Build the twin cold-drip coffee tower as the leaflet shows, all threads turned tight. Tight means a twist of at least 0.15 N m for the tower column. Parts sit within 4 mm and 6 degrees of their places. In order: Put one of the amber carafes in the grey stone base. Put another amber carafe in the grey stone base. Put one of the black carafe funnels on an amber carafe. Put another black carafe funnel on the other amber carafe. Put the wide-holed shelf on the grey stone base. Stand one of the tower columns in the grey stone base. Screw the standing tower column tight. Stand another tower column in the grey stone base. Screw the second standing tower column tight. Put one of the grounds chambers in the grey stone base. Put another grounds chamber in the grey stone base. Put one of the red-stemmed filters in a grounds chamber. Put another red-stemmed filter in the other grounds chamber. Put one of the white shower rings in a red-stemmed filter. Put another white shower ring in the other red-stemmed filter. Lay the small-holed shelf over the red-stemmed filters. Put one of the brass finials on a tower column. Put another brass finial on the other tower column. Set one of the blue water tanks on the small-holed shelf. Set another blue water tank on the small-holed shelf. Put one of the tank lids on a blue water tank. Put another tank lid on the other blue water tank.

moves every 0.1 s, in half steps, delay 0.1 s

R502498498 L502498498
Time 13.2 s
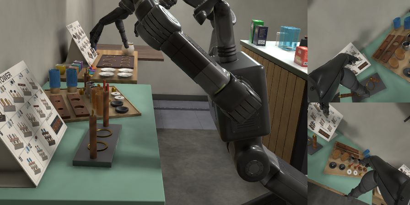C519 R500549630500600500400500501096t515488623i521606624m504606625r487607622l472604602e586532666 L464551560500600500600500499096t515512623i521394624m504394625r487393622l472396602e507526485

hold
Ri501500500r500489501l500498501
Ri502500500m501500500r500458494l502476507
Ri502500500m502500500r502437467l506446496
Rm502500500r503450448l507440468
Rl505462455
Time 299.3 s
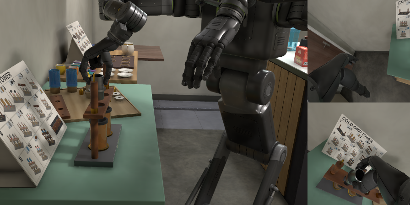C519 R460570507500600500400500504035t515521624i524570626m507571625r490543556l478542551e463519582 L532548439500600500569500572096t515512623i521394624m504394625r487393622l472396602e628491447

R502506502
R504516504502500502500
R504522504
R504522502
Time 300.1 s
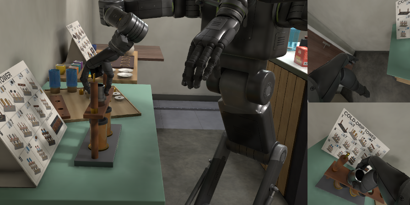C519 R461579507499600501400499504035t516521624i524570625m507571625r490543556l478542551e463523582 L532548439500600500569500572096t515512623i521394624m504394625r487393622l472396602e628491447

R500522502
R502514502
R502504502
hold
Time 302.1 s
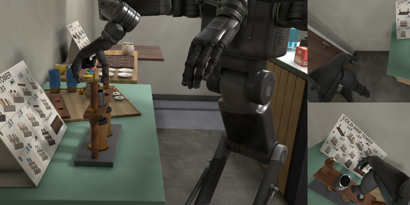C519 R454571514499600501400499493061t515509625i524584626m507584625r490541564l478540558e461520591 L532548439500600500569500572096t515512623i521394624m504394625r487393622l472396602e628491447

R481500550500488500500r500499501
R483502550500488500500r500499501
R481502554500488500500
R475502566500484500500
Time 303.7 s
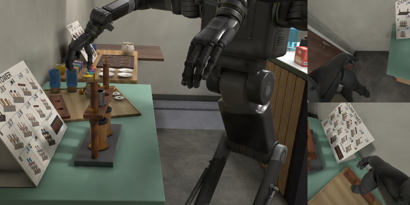C519 R430580590499600500422499437060t515509625i524584626m507584625r490540566l479540559e490511666 L532548439500600500569500572096t515512623i521394624m504394625r487393622l472396602e628491447

R498534606500476500500e545488529
R500536606502476500500e540498525
R500534604500474500500e536512521
R500534606500474500500e532528519
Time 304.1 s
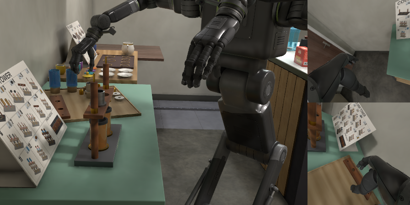C519 R429588613500600500435500424060t515509625i524584626m507584625r490540566l479540559e501509673 L532548439500600500569500572096t515512623i521394624m504394625r487393622l472396602e628491447

R500532602500474500500
R500534602500474500500
R500534600502474500500
R500530590502478500500
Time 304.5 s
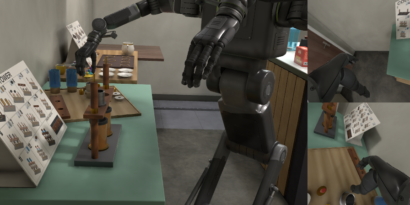C519 R429596636500600499450499413060t515509625i524584626m507584625r490540566l479540559e506516677 L532548440500600500569500572096t515512623i521394624m504394625r487393622l472396602e628491447

R501530576500480500500
R501530552502486500500
R501532532502492500500
R500526514
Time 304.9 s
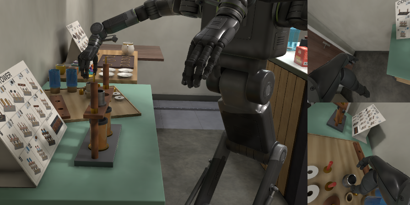C519 R429603651500600500461500408060t515509625i524584626m507584625r490540566l479540559e505522675 L532548440500600500569500572096t515512623i521394624m504394625r487393622l472396602e628491447

R500516504
hold
hold
hold
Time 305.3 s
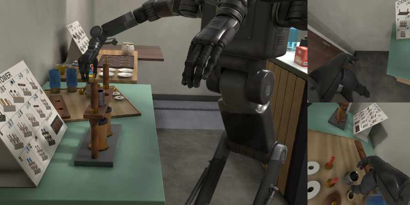C519 R429606652500600500462500407060t515509625i524584626m507584625r490540566l479540559e503524674 L532548439500600500569500572096t515512623i521394624m504394625r487393622l472396602e628491447

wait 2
R500498494
hold
R502498496
hold
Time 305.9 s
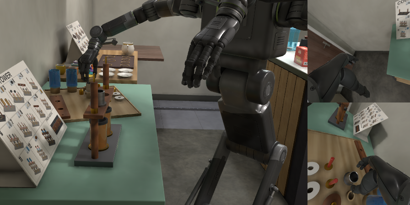C519 R429606652500600500462500407060t515509625i524584626m507584625r490540566l479540559e503523674 L532548439500600500569500572096t515512623i521394624m504394625r487393622l472396602e628491447

hold
R500514498e498514498 Le500510500
R500530498
R500536498
R500534498
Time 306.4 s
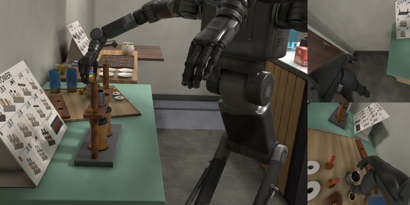C519 R429610652500600500462500407060t515509625i524584626m507584625r490540566l479540559e502526674 L532548439500600500569500572096t515512623i521394624m504394625r487393622l472396602e628493447

R500528498e496526492
R502516498e500524496
Re504512500
R502498498
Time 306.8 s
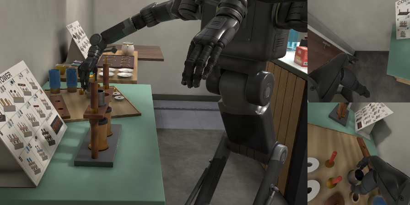C519 R429616651500600500462500407060t515509625i524584626m507584625r490540566l479540559e501530672 L532548439500600500569500572096t515512623i521394624m504394625r487393622l472396602e628492447

hold
hold
Rt500502500i500498500m500497500
Rt500504500i500496500m500495500
Rt500504500i500496500m500495500
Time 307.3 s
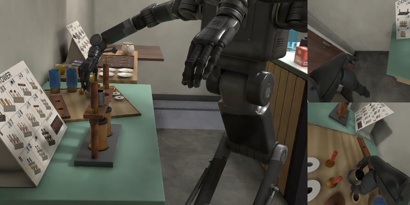C519 R429616651500600500462500407059t515510625i524584626m507584625r490540566l479540559e501531672 L532548439500600500569500573096t515512623i521394624m504394625r487393622l472396602e628493447

Rt500504500i500495500m500495500
Rt500504500i500495500m500495500
Rt500504500i500495500m500495500
Rt500504500i500494500m500495500
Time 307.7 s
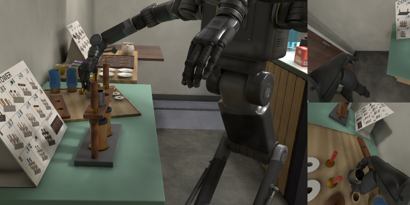C519 R429616651500600500462500407048t515515625i524578626m507577625r490540566l479540559e501531672 L532548439500600500569500572096t515512623i521394624m504394625r487393622l472396602e628493447

Rt500504500i500494500m500495500
Rt500504500i500494500m500495500
Rt500505500i500494500m500494500
Rt500505499i500497499m500498499
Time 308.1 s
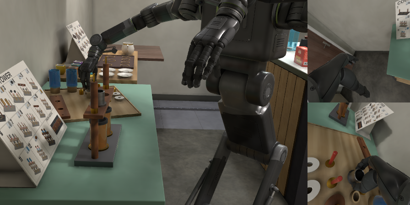C519 R429616651500600500462500407038t515518625i524571626m507571626r490540566l479540559e501531672 L532548439500600500569500572096t515512623i521394624m504394625r487393622l472396602e628493447

Rt501514497i499494498m499495497r500500498l500500498
Rt502522495i499491497m499492496r500500497
Rt502522495i498490498m500490497r500500497l501500497
R502494498t501522495i498488497m500489497r500500497
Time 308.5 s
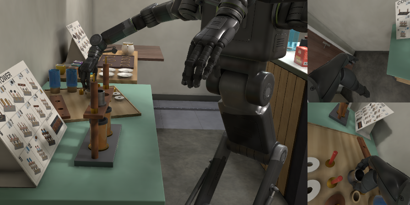C519 R429616652500600500462500407035t515520624i524570625m506570625r490540563l479540557e501531672 L532548439500600500569500572096t515512623i521394624m504394625r487393622l472396602e628493447

R500482492r500500497l501501498
R498470482i499488497r500500497l500500498
R495466464m500490497r500500497l500500498
R491466446
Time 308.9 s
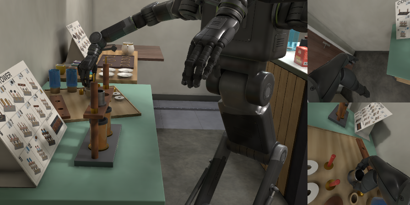C519 R428613649500600500462500407035t515520624i524570625m506570625r490540560l479540555e502529673 L532548440500600500569500572096t515512623i521394624m504394625r487393622l472396602e628493447

R485464422r500501498l500501498
R482462404
R482460396
R482458394r499501498l500501498
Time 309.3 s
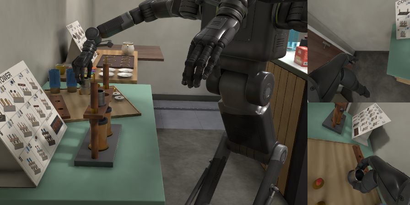C519 R425605632500600500462500407035t515520624i524570625m506570625r490541558l479541553e499524672 L532548439500600500569500573096t515512623i521394624m504394625r487393622l472396602e628493447

R482458394
R482458394
R482458396r500502499
R486458394
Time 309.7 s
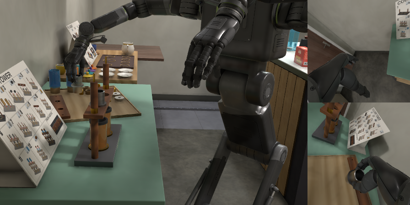C519 R421597609500600500462500407035t515520624i524570625m506570625r490542556l478542551e491520667 L532548439500600500569500572096t515512623i521394624m504394625r487393622l472396602e628493447

R494456394
R504458398
R518456398
R530456399
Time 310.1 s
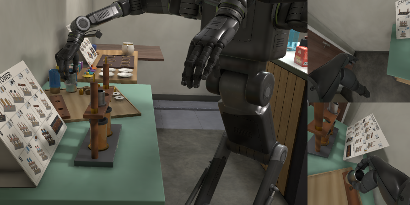C519 R420589587500600500462500407035t515520624i524570625m506570625r490543555l478542551e483517659 L532548439500600500569500572096t515512623i521394624m504394625r487393622l472396602e628493447

R540458405
R550458407
R556458409
R560460413
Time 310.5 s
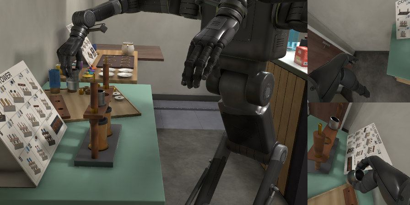C519 R429580566500600500462500407035t515520624i524570625m506570625r490543555l478542551e478515654 L532548439500600500569500572096t515512623i521394624m504394625r487393622l472396602e628493447

R558462419e475482466 Le502500500
R553464427
R545468437
R541476447
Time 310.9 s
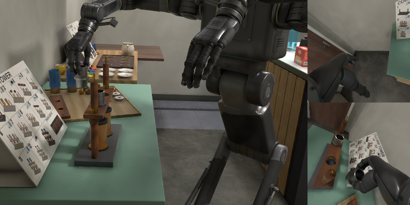C519 R440573549500600500462500407035t515520624i524570625m506570625r490543555l478542551e473511646 L532548439500600500569500572096t515512623i521394624m504394625r487393622l472396602e628493447

R539480455
R539478455
R539480457
R543482461
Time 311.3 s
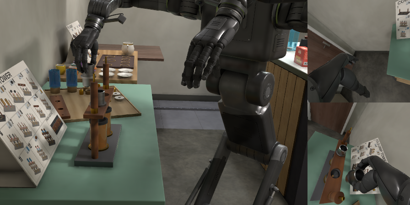C519 R448569539500600500462500407035t515520624i524570625m506570625r490543555l478542551e469509639 L532548439500600500569500572096t515512623i521394624m504394625r487393622l472396602e628493447

R549492473e492486478
R554502485
R544516497
R530528503t503522494
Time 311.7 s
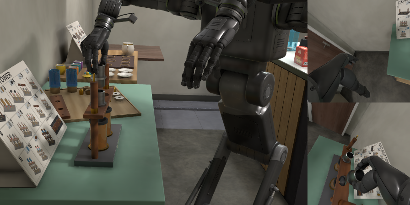C519 R458568534500600500462500407035t515520624i524570625m506570625r490543555l478542551e467507634 L532548439500600500569500572096t515512623i521394624m504394625r487393622l472396602e628493447

R516526506
R508516504
R502506502
hold
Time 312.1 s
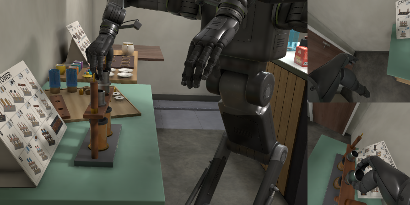C519 R461573535500600500462500407035t516520624i524570625m506570625r490543555l478542551e466508634 L532548439500600500569500573096t515512623i521394624m504394625r487393622l472396602e628493447

R502496500
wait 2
Rt500522495
R502496502
hold
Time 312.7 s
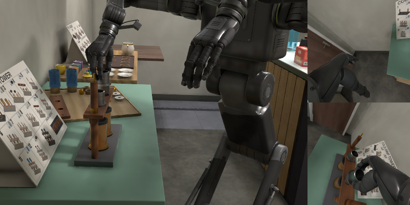C519 R461573534500600500462500407035t516520624i524570625m506570625r490543555l478542551e466508634 L532548439500600500569500572096t515512623i521394624m504394625r487393622l472396602e628493447

hold
R504498502
hold
hold
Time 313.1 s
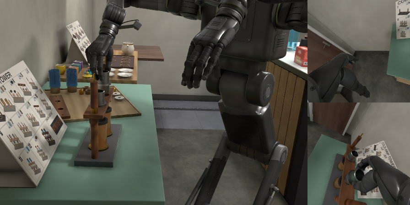C519 R461573535500600500462500407035t515520624i524570625m506570625r490543555l478542551e467508634 L532548439500600500569500572096t515512623i521394624m504394625r487393622l472396602e628493447

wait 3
R500504502500500502500
R500512502
R502520502500500502500
R502526502
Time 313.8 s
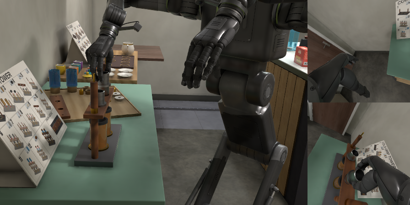C519 R461575535499600500462500407035t515520624i524570625m506570625r490543555l478542551e466509634 L532548439500600500569500572096t515512623i521394624m504394625r487393622l472396602e628493447

R502528500
R502528500
R504520500
R504512502
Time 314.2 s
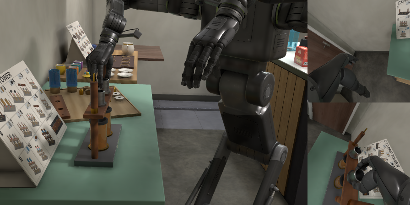C519 R461581535499600500462500407035t515520624i524570625m506570625r490543555l478542551e466511633 L532548439500600500569500572096t515512623i521394624m504394625r487393622l472396602e628493447

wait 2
Rt502517496i498491498m500492497
Rt501506499i499497499m500497499
Rt500499500i500501500m500501500
Rt500499500m500501500
Rt500498500i500502500m500502500
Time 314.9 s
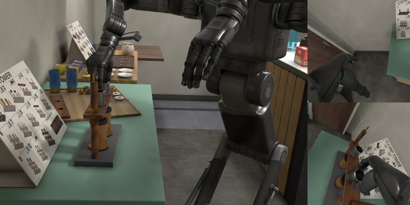C519 R461583535499600500462500407038t515518624i524572625m506571625r490543555l478542551e466511633 L532548439500600500569500572096t515512623i521394624m504394625r487393622l472396602e628493447

R502496502t500498500i500502500m500502500
R502482502t500495500i500506500m500507500r500499501l500499501
R498462500t500497500i500506500r500499502
R488440498r500499505l501498505
R476426500r500499504l501499504e506476510
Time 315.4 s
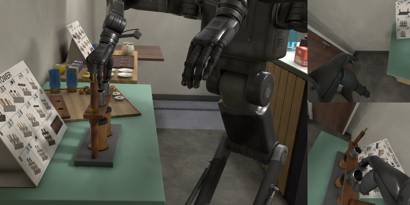C519 R461580535499600500462500407048t515514624i524577625m507577625r490542557l478541551e466511634 L532548439500600500569500572096t515512623i521394624m504394625r487393622l472396602e628493447

R466434509r500499506
R458452521r500499505l501499503
R457474539r500499505
R459490553r500500502l500499502
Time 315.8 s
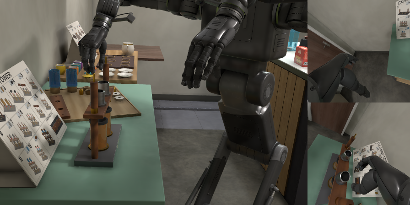C519 R453567537499600500462500407050t515514624i524579625m507579625r490541563l479539556e468507637 L532548439500600500569500572096t515512623i521394624m504394625r487393622l472396602e628492447

R461502561r500500501l500500502
R467508563
R467514565
R467516569
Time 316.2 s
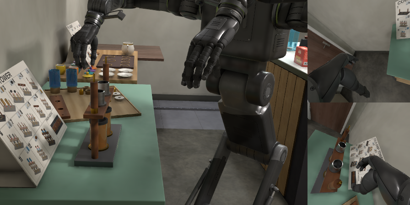C519 R445567549499600500462500407050t515514624i524579625m507579625r490540566l479539559e473511647 L532548439500600500569500572096t515512623i521394624m504394625r487393622l472396602e628493447

R464520581
R460522589
R462526595
R470528599e547524543
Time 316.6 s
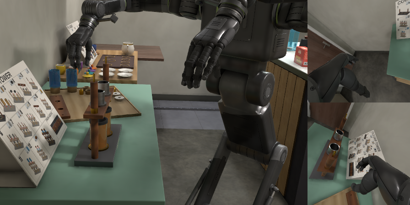C519 R436571566499600500462499407050t515514624i524579625m507579625r490540566l479539559e481515657 L532548439500600500569500572096t515512623i521394624m504394625r487393622l472396602e628493447

R484528600e551530545
R496528600
R510530600
R522532598500500498500
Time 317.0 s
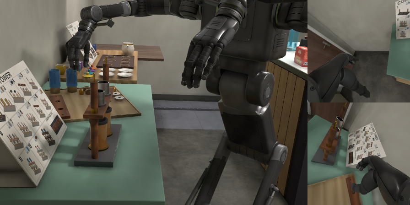C519 R431578588499600500462499407050t515514624i524579625m507579625r490540566l479539559e492521667 L532548439500600500569500572096t515512623i521394624m504394625r487393622l472396602e628493447

R532532595e573528541
R540530593e577530537
R544530593e579524533
R544530591e577520527
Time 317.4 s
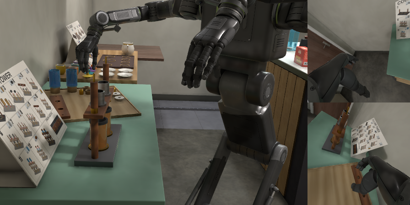C519 R437585609500600499462499407050t515514624i524579625m507579625r490540566l479539559e507527676 L532548439500600500569500572096t515512623i521394624m504394625r487393622l472396602e628493447

R544530591e574522521
R544530587e568520515
R538528579e560514511
R531526563e544514505
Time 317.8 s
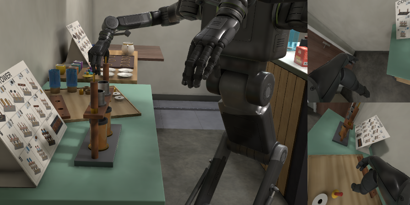C519 R447592629499600499462499407050t515514624i524579625m507579625r490540566l479539559e524531681 L532548440500600500569500572096t515512623i521394624m504394625r487393622l472396602e628493447

R521530544
R512532524
R506524508
R502514500
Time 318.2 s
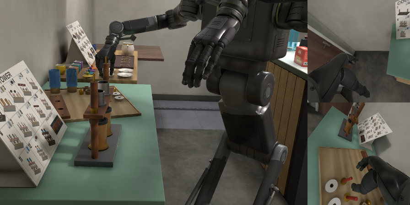C519 R452599640500600499462499407050t515514624i524579625m507579625r490540566l479539559e531534681 L532548440500600500569500572096t515512623i521394624m504394625r487393622l472396602e628493447

R500506498
hold
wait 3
R500498496
R498498494
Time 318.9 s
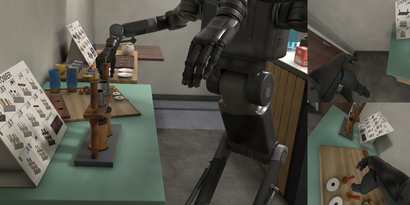C519 R452601640500600500462499407050t515514624i524579625m507579625r490540566l479539559e531535681 L532548440500600500569500572096t515512623i521394624m504394625r487393622l472396602e628493447

hold
hold
hold
R500512498t500505500i500495500m500495500
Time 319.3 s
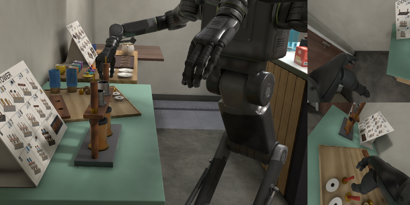C519 R452601640500600500462499407050t515514624i524579625m507579625r490540566l479539559e530535681 L532548440500600500569500572096t515512623i521394624m504394625r487393622l472396602e628493447

R500526498
R500534498t500505500i500495500m500495500
R500532498t500504500i500495500m500495500
R502522498t500504500i500495500m500495500
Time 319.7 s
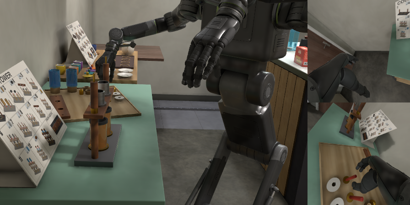C519 R452607640500600500462500407039t515519624i524573625m506573625r490540566l479539559e529537681 L532548440500600500569500572096t515512623i521394624m504394625r487393622l472396602e628493447

R502512498t500504500m500497500
Rt500501500i500499500
R500500498t500508498i499496499m500496498r500500499l500501499
Rt500501500i500499500m500499500r500500501l500500501
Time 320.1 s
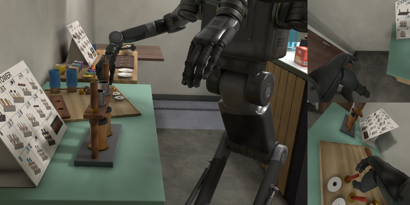C519 R452610640500600500462499407032t515523624i524569625m506569625r490540566l479539559e529538680 L532548440500600500569500572096t515512623i521394624m504394625r487393622l472396602e628493447

Rt500506499i499496499m500497499r500500499l500500499
Rt500499501i500499501m500499501r500500501l500500501
Rt500502501i500497501m500496501
Rt500502501i501497501m500496501
Rt500504500i500494500m500495500
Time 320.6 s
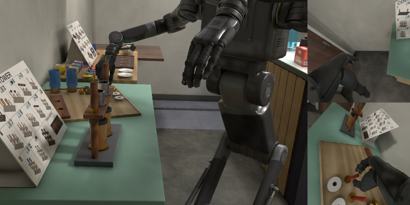C519 R451610640500600500462499407023t515527624i524565626m506565626r490540566l478539560e529538680 L532548440500600500569500572096t515512623i521394624m504394625r487393622l472396602e628493447

Rt500505500i500493500m500494500
Rt499505500i500493500m500494500
Rt500504500i500493500m500494500
Rt500505500i500493500m500494500
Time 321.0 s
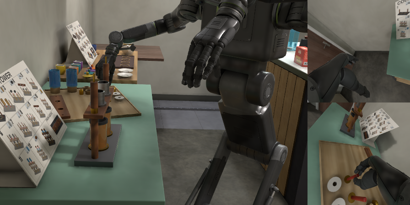C519 R451610640500600500462499407010t515533625i524557626m506558626r490540566l478539560e529538680 L532548440500600500569500572096t515512623i521394624m504394625r487393622l472396602e628493447

Rt500505500i500494499m500494500
Rt500502499i499497498m500498499
Rt501507497i499497498m499497497r500500498l501500499
Rt501512496i499496498m499496497r500500497l501500497
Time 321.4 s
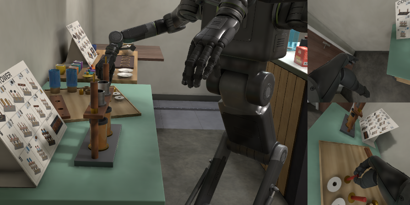C519 R452610640500600500462499407005t515534625i524553626m507554626r490540566l478539560e529538680 L532548440500600500569500572096t515512623i521394624m504394625r487393622l472396602e628493447

R500496498t501512496i499495498r500500497
R500482492i498494498m500495498r500500497l501500497
R498466484m500494497r500500497
R489454470r500500497l500500498
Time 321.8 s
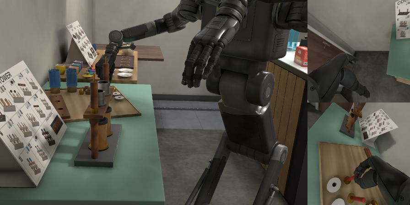C519 R451608639500600499462499407002t515536624i524553626m506554625r490540562l479539556e529538680 L532548440500600500569500572096t515512623i521394624m504394625r487393622l472396602e628493447

R483446452r500500497l500500498
R477438434
R473430423r500501497l500501498e456478495
R472428417e450480491
